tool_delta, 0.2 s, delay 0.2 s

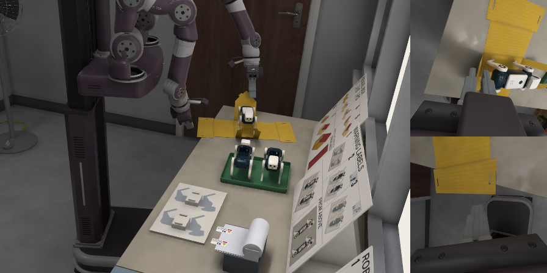R -20 793 1562, 25 86 45, 14 43 -89, 0. L 236 732 1750, 9 95 -31, -2 -30 -95, 13. Base. Camera 1636, 2 47 88, 100 -5 0

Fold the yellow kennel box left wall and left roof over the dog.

R494523545500505501501 L500532503525501503500 B500500500
